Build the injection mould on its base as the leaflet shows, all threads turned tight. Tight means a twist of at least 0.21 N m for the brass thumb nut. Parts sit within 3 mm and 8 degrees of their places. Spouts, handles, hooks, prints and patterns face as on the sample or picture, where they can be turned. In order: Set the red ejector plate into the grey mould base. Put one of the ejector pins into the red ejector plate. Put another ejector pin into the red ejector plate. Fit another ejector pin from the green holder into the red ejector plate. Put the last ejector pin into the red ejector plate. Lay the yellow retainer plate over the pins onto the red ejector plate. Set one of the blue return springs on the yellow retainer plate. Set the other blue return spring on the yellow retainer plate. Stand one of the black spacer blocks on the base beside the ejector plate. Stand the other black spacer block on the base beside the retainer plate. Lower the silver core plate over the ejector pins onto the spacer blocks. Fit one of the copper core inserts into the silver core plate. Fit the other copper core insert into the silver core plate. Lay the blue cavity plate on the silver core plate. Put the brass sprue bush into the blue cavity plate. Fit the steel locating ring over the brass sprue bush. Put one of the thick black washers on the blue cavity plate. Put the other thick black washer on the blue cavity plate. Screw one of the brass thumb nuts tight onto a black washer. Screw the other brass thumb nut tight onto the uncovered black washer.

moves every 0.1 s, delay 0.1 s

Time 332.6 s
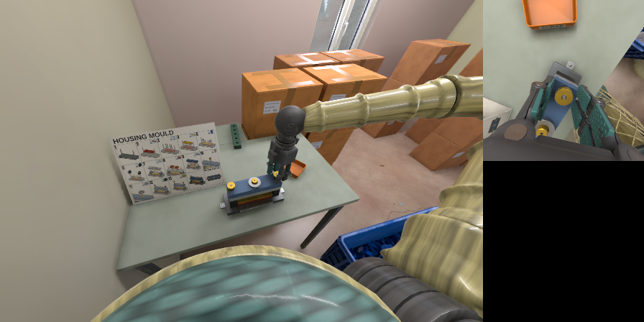C546 R532624353500600500555500416042e646536328 E487546

R500500500500450500500e503509501
R500500500500449500500
R500500500499449500500
R499500500499450500500
R499500500500449500500
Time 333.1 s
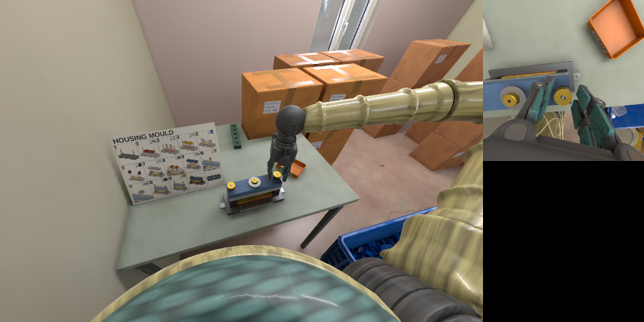C546 R532624353500600499600500498042e647539329 E487546

R499500499500452500500
R500500499500461500500
R500500500500472501500e502507500
R500499500500485500500
hold
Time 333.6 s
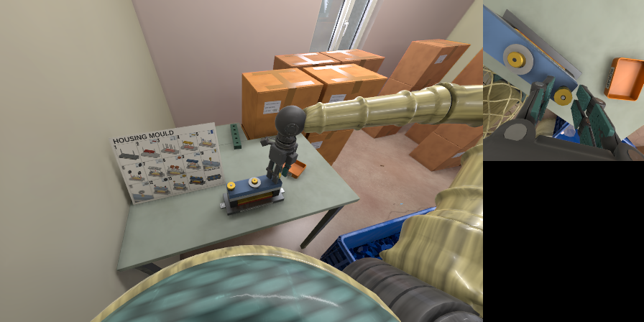C546 R532624353499600499576501565042e648542329 E487546

hold
R499500499500500500477
hold
R499500500
hold
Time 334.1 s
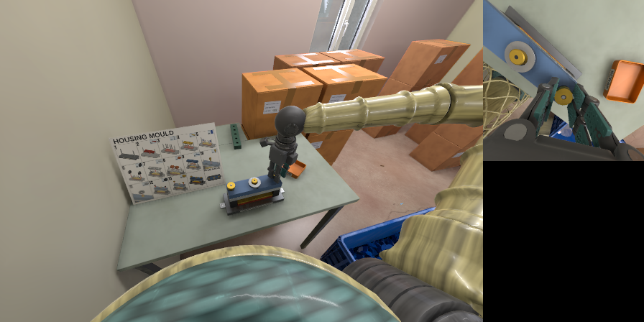C546 R532624353500600500575500566028e648542329 E487546

R500500500500503500500
R500500500500513500500
R500500500500525500500
R500500500500537500500
R500500500500547500500
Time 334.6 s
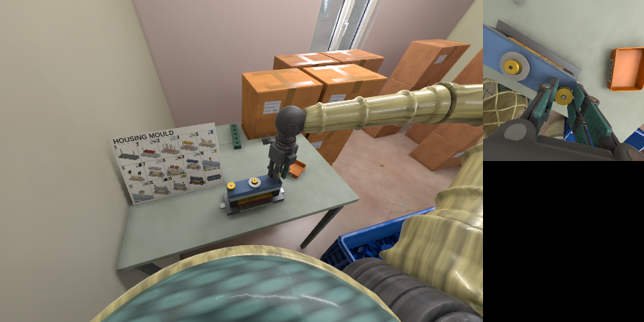C546 R532624353500600500593501536027e648541329 E487546

R500500500500551500500e499498499
R500500500500551499500
R500500500500551499500
R500500501500551499500
R500500500500551499500e498495500
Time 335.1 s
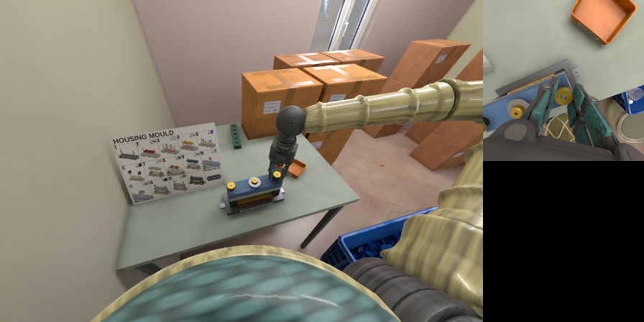C546 R532624353499600500582501443027e647538328 E487546

R500500500500551499500
R500500500500550499500
R500500500500551499500
R500500501500552499500
R500500500499551499500e496494501
